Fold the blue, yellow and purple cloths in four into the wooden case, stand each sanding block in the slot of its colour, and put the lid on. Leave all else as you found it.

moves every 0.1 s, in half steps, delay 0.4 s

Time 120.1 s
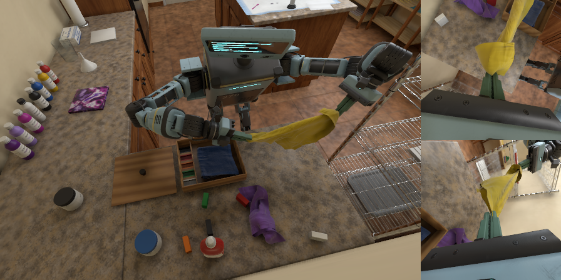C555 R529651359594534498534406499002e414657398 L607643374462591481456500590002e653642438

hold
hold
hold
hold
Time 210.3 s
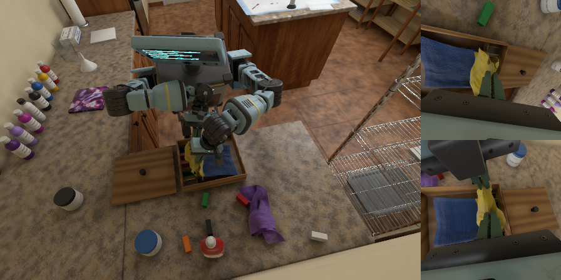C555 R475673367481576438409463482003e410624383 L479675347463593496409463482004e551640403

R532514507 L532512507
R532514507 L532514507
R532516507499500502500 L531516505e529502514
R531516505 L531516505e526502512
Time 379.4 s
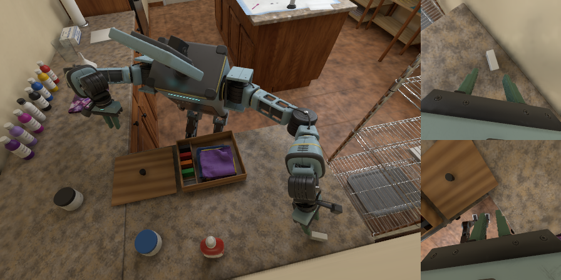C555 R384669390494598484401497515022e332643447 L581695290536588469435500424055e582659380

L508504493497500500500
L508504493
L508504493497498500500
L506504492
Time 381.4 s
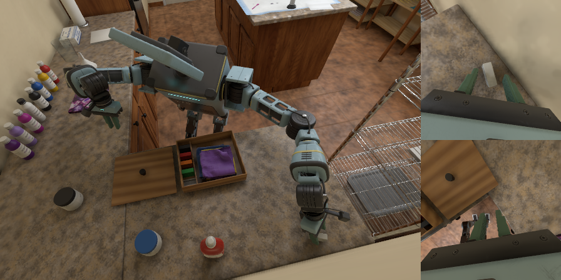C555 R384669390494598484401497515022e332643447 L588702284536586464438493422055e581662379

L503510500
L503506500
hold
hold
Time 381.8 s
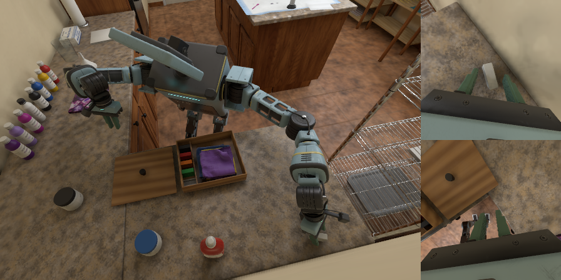C555 R384669390494598484401497515022e332643447 L589704283536586464438494422055e581663379

hold
L500500500500500500496
hold
L500500500500500500496
L500500500500500500496
hold
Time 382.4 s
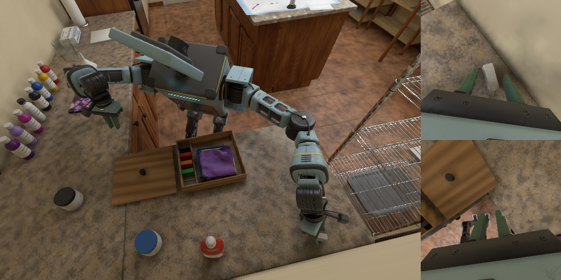C555 R384669390494598484401497515022e332643447 L589706283536586464438493422055e581664379

L500500500500500500496
hold
L500500500500500500496
hold
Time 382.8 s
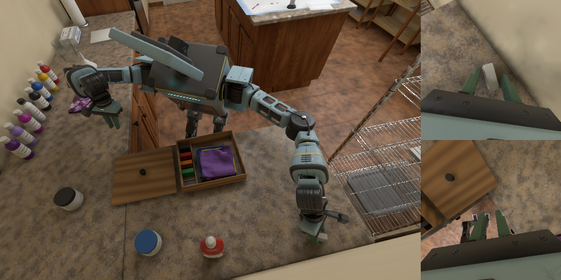C555 R384669390494598484401497515022e332643447 L589706283536586464437493422047e581664379

L500500500500500500496
hold
L500500500500500500496
hold
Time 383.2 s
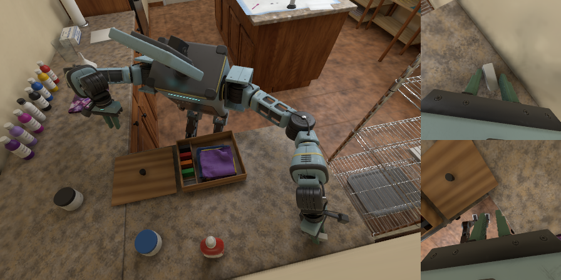C555 R384669390494598484401497515022e332643447 L589706283536586464438493422039e581664379

L500500500500500500496
hold
L500502500500500500496
hold
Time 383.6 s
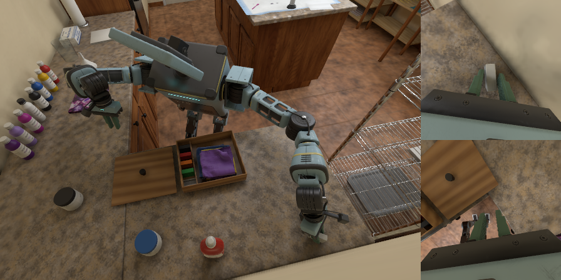C555 R384669390494598484401497515022e332643447 L589706283536586464438493422031e581664379

L500500500502500501496
hold
L500500500500500500496
hold
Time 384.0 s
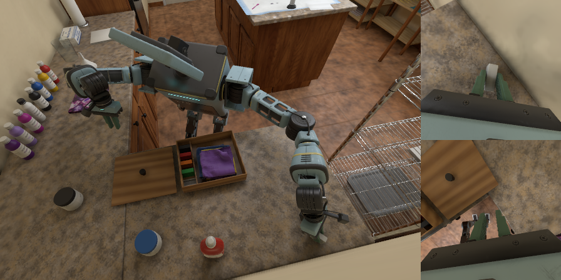C555 R384669390494598484401497515022e332643447 L589706283536586464438493422023e581664379

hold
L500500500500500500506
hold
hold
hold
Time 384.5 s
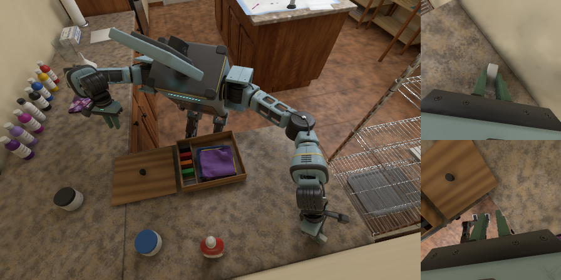C555 R384669390494598484401497515022e332643447 L589706283535586464438494422019e581664378

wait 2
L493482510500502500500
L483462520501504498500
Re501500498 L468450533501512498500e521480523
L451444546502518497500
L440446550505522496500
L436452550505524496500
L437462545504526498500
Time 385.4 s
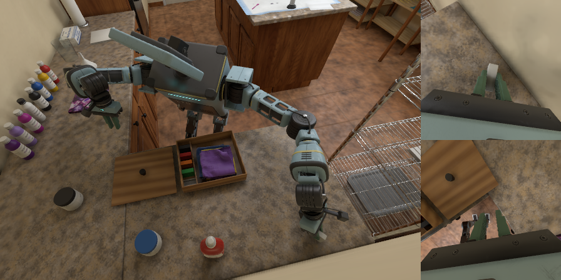C555 R384669390494598484401497515022e332643447 L587702285535586464436494423019e583663380

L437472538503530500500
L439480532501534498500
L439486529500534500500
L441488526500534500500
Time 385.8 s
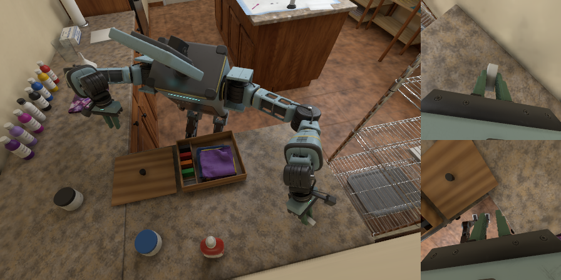C555 R384669390494598484401497515022e332643447 L575690295532586461425498434020e588660386

L439490525500534500500
L438490526503534500500
L440490528503534500500e500494503
L440490528500534500500e500490503
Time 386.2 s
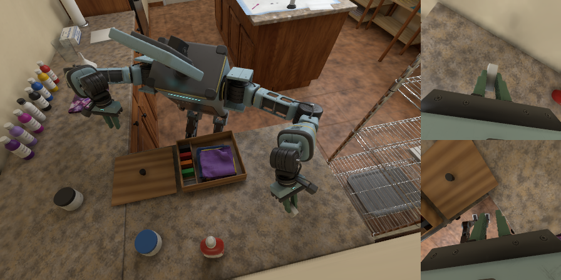C555 R384669390494598484401497515022e332643447 L562685303522586454411499454019e590660389

L440488528500534500500
L440490528500534500500
L440490528500534500500
L440490528500534500500
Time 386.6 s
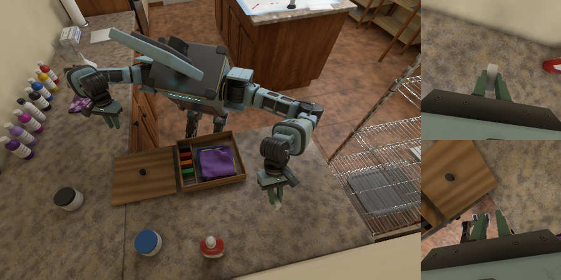C555 R384669390494598484401497515022e332643447 L548683309510587451402500479019e591659390

L437490528500536500500
L438490526502534501500
L440490528502534501500
L439492525500534500500e487486488
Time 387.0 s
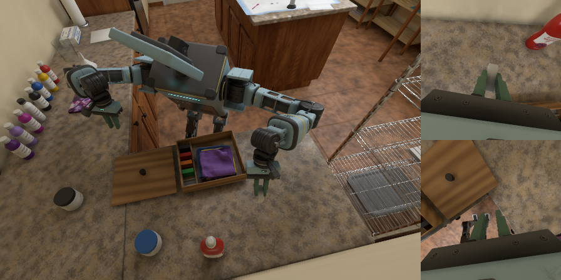C555 R384669390494598484401497515022e332643447 L535681315497586450400500505019e591658390

L438494524500534500500
L439498522500534500500
L439500522500534500500
L440500520500534500500
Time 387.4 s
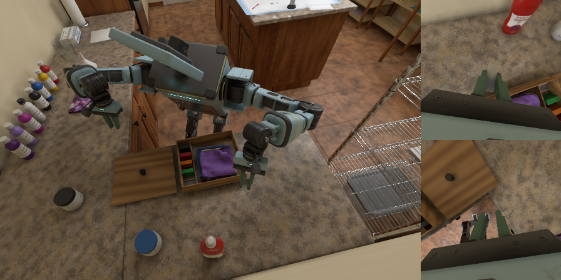C555 R384669390494598484401497515022e332643447 L521678321484587453405500532019e589658388

L439502519500534500500
L439502519500534500500
L440502518502534501500e474488478
L440504518502534501500
